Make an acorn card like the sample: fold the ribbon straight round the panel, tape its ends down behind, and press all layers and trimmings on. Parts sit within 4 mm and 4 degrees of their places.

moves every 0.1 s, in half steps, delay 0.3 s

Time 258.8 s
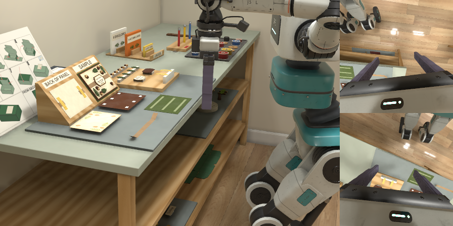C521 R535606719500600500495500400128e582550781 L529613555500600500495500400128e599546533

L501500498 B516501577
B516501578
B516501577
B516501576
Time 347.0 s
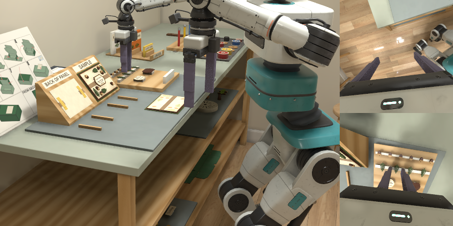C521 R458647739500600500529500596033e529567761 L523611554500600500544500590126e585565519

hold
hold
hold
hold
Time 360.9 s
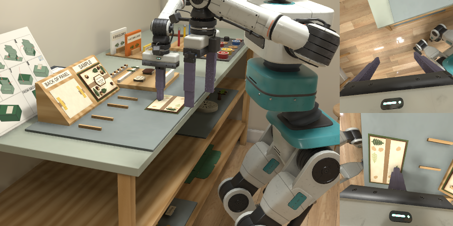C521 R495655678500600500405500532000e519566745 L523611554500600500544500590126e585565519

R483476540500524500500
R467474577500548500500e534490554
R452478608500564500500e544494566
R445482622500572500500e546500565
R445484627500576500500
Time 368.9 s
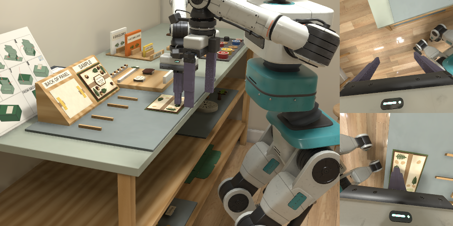C521 R511654663500600500405500531000e515562734 L522611554500600500544500590126e585565519

R500512500
hold
hold
R500490500
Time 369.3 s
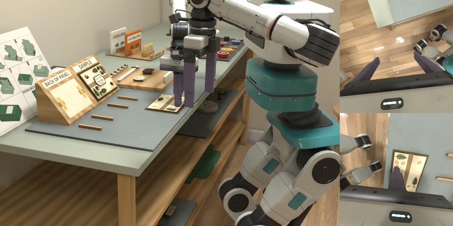C521 R511655663500600500405500531000e515563734 L523611554500600500544500590126e585565519

R496470507500504500533
R480458541500518500500
R465458581500534500500
R453470606498546499500e548492593
R450484616500552500500e554500591
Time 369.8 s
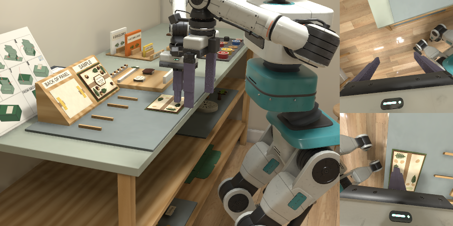C521 R510651665500600500406500534000e516562735 L522611553500600500544500590126e585565519

R447488619500552500500e555508583
R446488620503552499500
R446488620503552499500
R448490621502552501500
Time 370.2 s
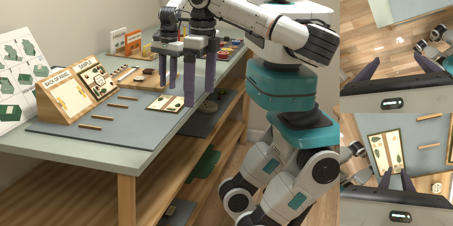C521 R500645688500600499424500565033e526560754 L522611554500600500544500590126e585565519

R446488620502552501500
R447488619502552501500
R447490619502552501500e525508521
R446490620503552499500e518502513
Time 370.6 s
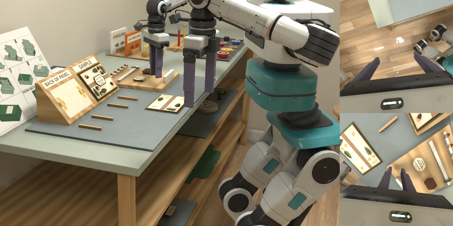C521 R488643715500600499455501589033e537564769 L522611554500600500544500590126e586565519

R444488620502552501500e505502504
R445490618502552501500e495502497
R448500612502550501500e486502491
R454512600502544501500
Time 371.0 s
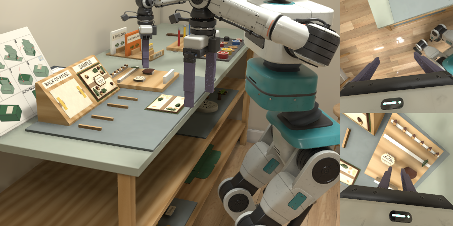C521 R478640738500600499488501599033e543567774 L523611554500600500544500590126e586565519

R471528559504526502500
R489538519
R496526500
R496508498502500501500
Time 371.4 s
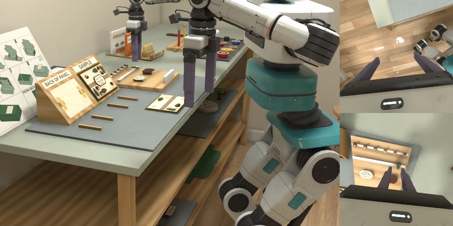C521 R467641764501600499528501596033e541568773 L522611554500600500544500590126e586565519

R499500497
hold
R500502500
R498510499
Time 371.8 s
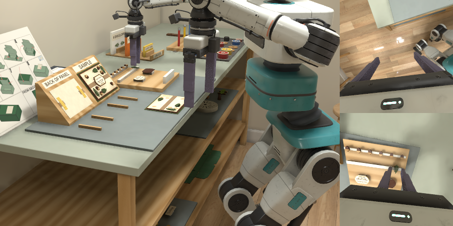C521 R466646765500600500529500596033e540569772 L522611554500600500544500590126e586565519

R498518499
R498518499
R498512499
R500508500
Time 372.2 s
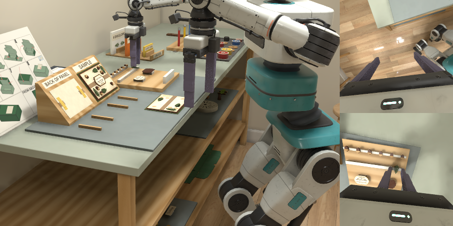C521 R466647765500600500529500596033e540570772 L522611554500600500544500590126e586565519

R500508500500500500478
hold
hold
hold
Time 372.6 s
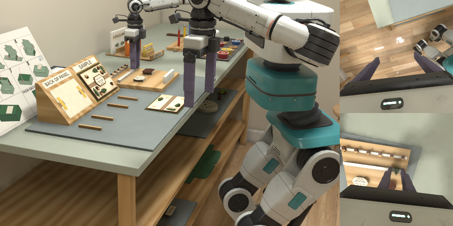C521 R465650765500600500529500596033e539571772 L522611554500600500544500590126e586565519

hold
hold
hold
hold
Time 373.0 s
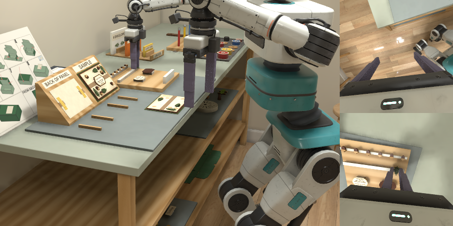C521 R465650765500600500529500596018e539571772 L523611554500600500544500590126e586565519

hold
R501484498
R504466491
R521460457
R538468418
R549482395500502500500e516484508
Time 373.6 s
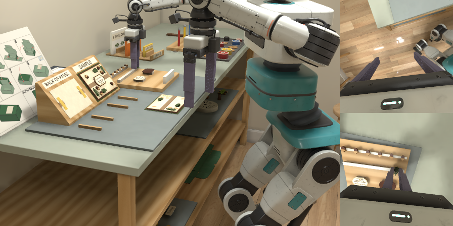C521 R465649764500600500529500596018e540570772 L522611554500600500544500590126e586565519

R554496384
R557502379
R555502378
R555502378e476482477
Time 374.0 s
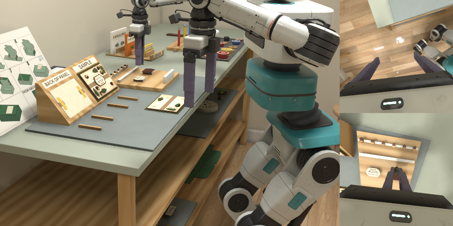C521 R473642749499600501530499595018e543567774 L523611554500600500544500590126e585565519

R557504379497502496500e468478469
R557504379e463476462
R556504380e457476452
R552512385e452480443
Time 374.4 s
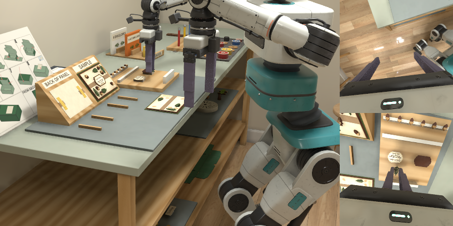C521 R483642726499600501530499595018e541565772 L522611554500600500544500590126e585565519

R547526398
R528538438
R509540478497502501500
R501526498
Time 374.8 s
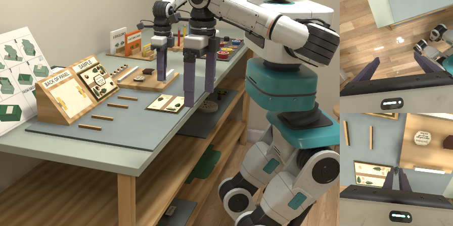C521 R497644697500600501531499595018e531559761 L523611554500600500544500590126e585565519

hold
hold
hold
hold
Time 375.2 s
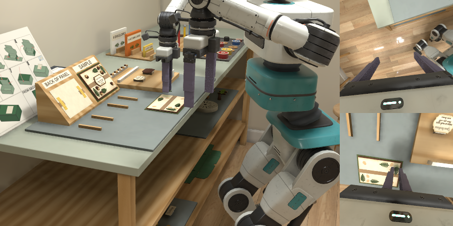C521 R501651689500600500532500595018e527561756 L522611554500600500544500590126e585565519

hold
R500510500
R500520500
R500522500
R501516498
R500510500
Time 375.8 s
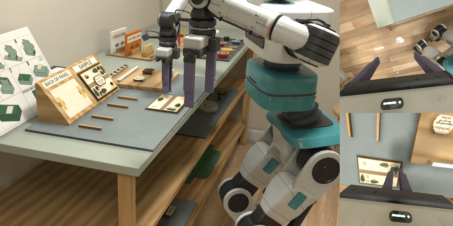C521 R501651689500600500532500595018e527561756 L522611554500600500544500590126e585565519

R500508500
hold
hold
R500502500500500500510
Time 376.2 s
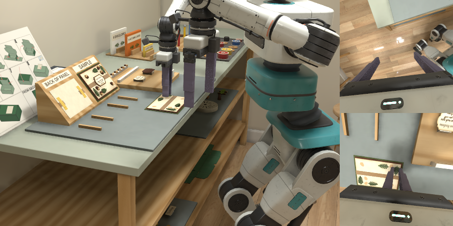C521 R501655689500600500532500595018e526563756 L522611554500600500544500590126e585565519

R500502500500500500505
hold
hold
R500500500
R500494500
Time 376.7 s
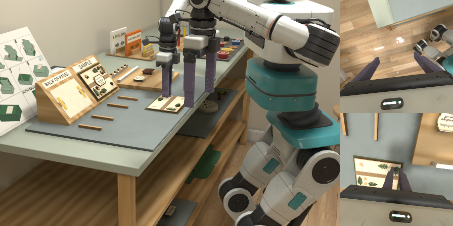C521 R501656689500600500532500595019e525563755 L523611554500600500544500590126e585565519

R500490500
R500490500
R502496501500500500477
R501498498
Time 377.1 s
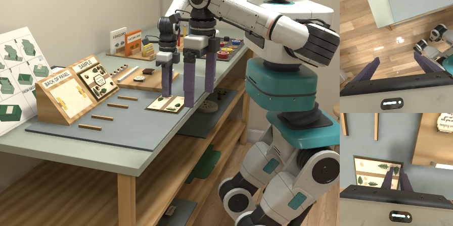C521 R501655689500600500532500595023e526563756 L522611554500600500544500590126e585565519

hold
R500500500
hold
hold
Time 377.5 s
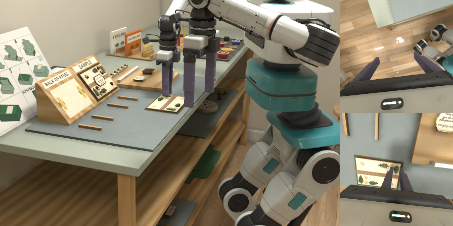C521 R501654689500600500532500595023e526562756 L522611554500600500544500590126e585565519

hold
R500508500
R500516500
R500512500
R500510500
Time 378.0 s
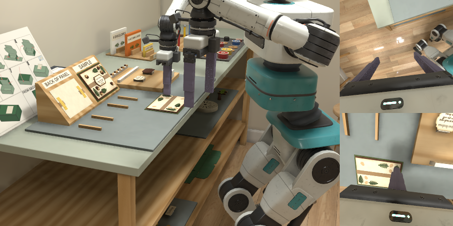C521 R501654689500600500532500595000e526562756 L522611554500600500544500590126e585565519

hold
hold
R500488500
R497466505501500498540e510484507
R486446538500498500540e532480531
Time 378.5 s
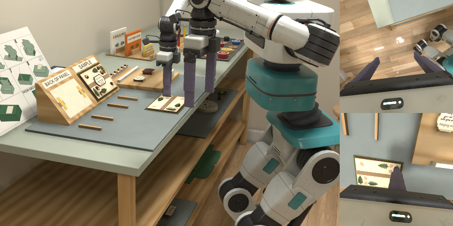C521 R501655689500600500532500595000e526563756 L523611554500600500544500590126e585565519

R476440577500498500540e551490556
R467454609500500500540e561508567
R462472624500500500540e563520566
R459480629500498500534e560524556
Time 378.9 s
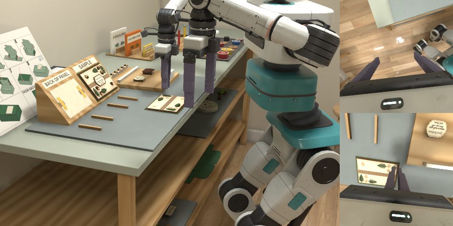C521 R499647695500600500531500595021e529560758 L523611553500600500544500590126e585565519

R458480628e549522542
R459482629e541522534
R459486629e532520525
R461502621503498499500e520514514
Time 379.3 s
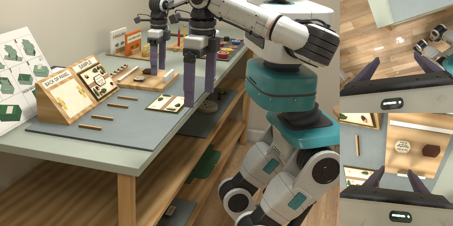C521 R490640721500600499530501595084e543564773 L523611554500600500544500590126e585565519

R465520603
R479536561
R492544521e496524503
R496530503e501516503
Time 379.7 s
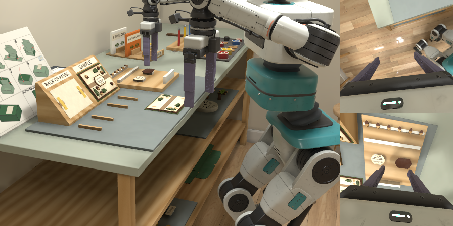C521 R482639748501600499529501596084e550568779 L523611554500600500544500590126e586565519

hold
hold
hold
R500514500
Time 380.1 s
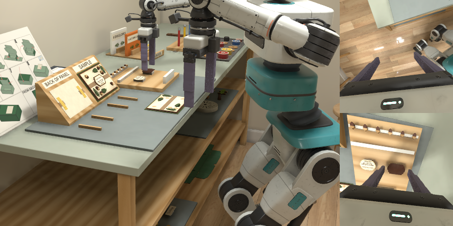C521 R480646754501600500529500596084e550572779 L522611554500600500544500590126e586565519

R500528500
R500524500
R500510500
hold
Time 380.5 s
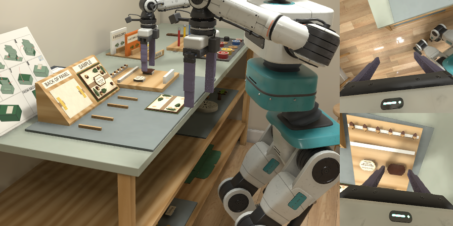C521 R480648753501600500529500596084e550572779 L523611554500600500544500590126e585565519

R501500498500500500479
hold
R500500500
hold
hold
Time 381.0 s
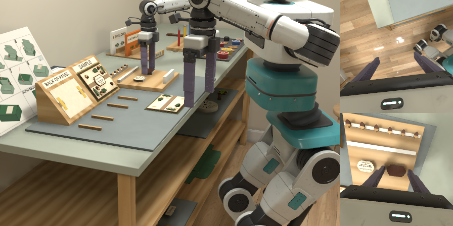C521 R480650753500600500529500596084e550573779 L522611554500600500544500590126e585565519

hold
hold
hold
hold
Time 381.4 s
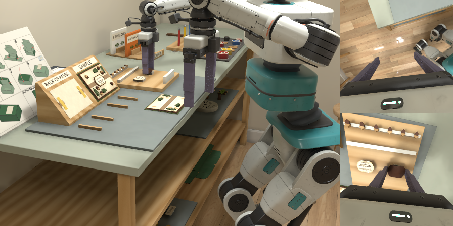C521 R480650753501600500529500596064e550573779 L522611554500600500544500590126e585565519

R500498500
R500496500
R500494500
R500494500
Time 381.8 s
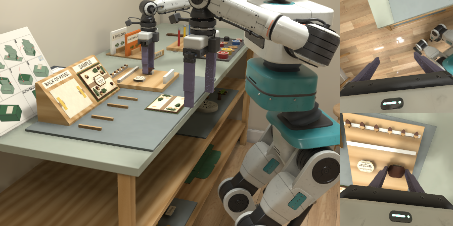C521 R480650753501600500529500596064e550573779 L522611554500600500544500590126e585565519

R500496500
hold
hold
R500480500
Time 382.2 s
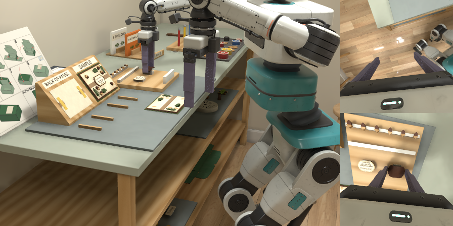C521 R480649753500600500529500596064e550573779 L522611554500600500544500590126e585565519

R503460490
R513460451
R525472408
R533488382
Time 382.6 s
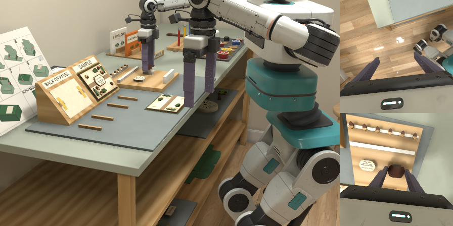C521 R480646753500600500529500596064e550572779 L522611554500600500544500590126e585565519

R535500373500502500500e466476474
R534506370e457472466
R535504368e449472455
R535504368e442474445
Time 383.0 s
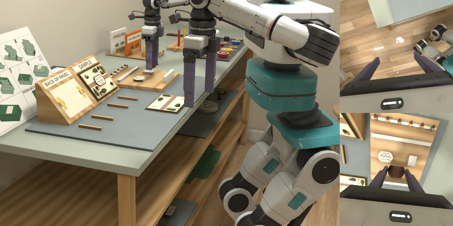C521 R486641732500600501529500596064e547570777 L523611554500600500544500590126e585565519

R535504368498502499500e438474434
R535506368e438476426
R534506370e440476413
R534514376
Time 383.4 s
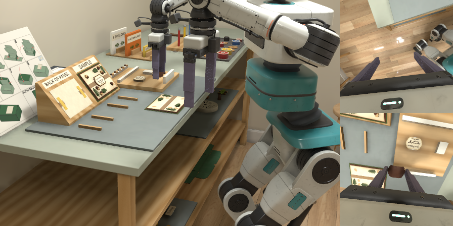C521 R493642707500600501530499595064e536563767 L522611554500600500544500590126e585565519

R529524390
R518536431
R505542476
R499528497
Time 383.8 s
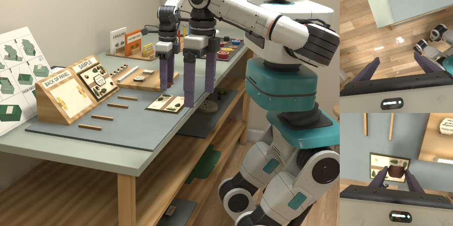C521 R501644676500600501531499595064e522558748 L523611554500600500544500590126e585565519

R497510501
hold
hold
R499512502500502500500
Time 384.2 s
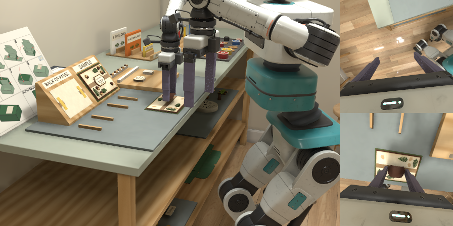C521 R503651670500600500531500595064e518561740 L522611554500600500544500590126e585565519

R497524501
R497522501
R498512499
hold
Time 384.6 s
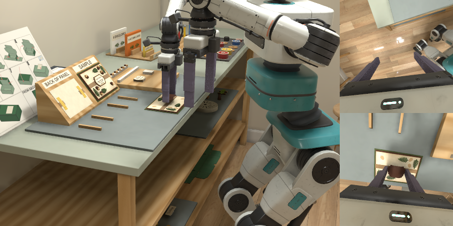C521 R503653670500600500532500595064e518562740 L523611554500600500544500590126e585565519

hold
hold
R500500500500500500512
hold
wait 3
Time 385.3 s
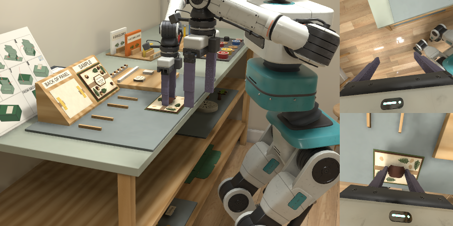C521 R502655670500600500532500595064e517563740 L522611554500600500544500590126e585565519

hold
R500496500
R500492500
R498492495
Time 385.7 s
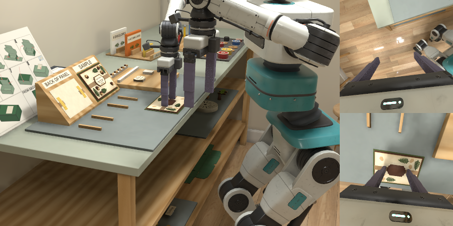C521 R502655670500600500532500595076e517563740 L522611554500600500544500590126e585565519

R495494487
R494498484500500500460
R498500490500500500460
R499500497500500500460
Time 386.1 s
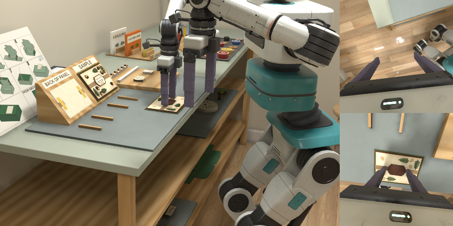C521 R502654670500600500532500595076e517563739 L523611554500600500544500590126e585565519

hold
R500500500499500502460
R500500500499500502460
R500500500500500500475
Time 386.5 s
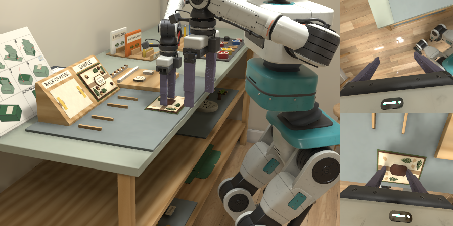C521 R502654668500600500532500595063e516563737 L522611554500600500544500590126e585565519

hold
hold
hold
R500504500
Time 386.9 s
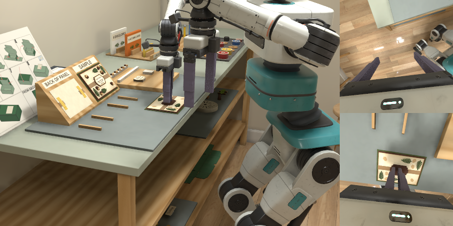C521 R502654668500600500532500595010e516563738 L522611554500600500544500590126e585565519

R500514500
R500518500
hold
R499506502
R499498502
